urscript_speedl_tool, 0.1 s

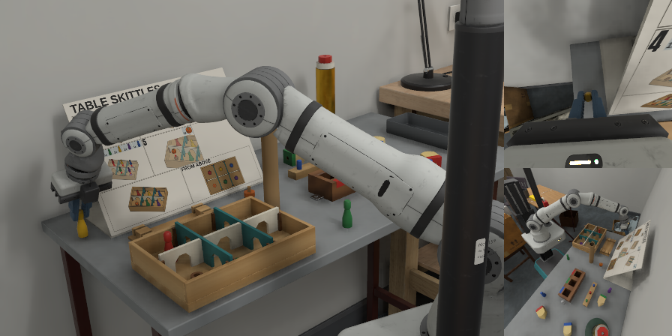R -393 582 1228, -27 89 36, 79 0 61, 14. Camera 641, -2 38 93, 100 5 0

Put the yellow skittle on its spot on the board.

speedl(in_tool([0.090, -0.001, -0.172, 0.00, 0.00, 0.00]), a=5)
rq_move(255)
